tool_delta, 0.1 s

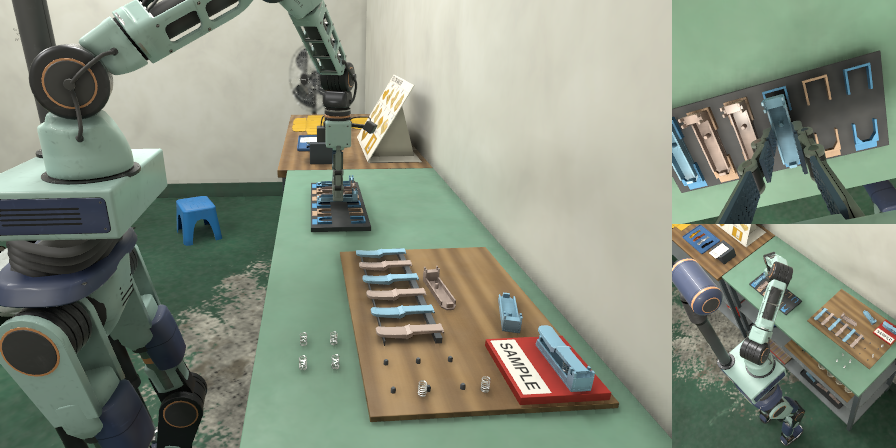R 3 381 1167, 0 100 1, 5 1 -100, 25. Base. Camera 435, 0 38 93, 100 0 0

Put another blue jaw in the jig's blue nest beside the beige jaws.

R504502504500500500475 B500500500
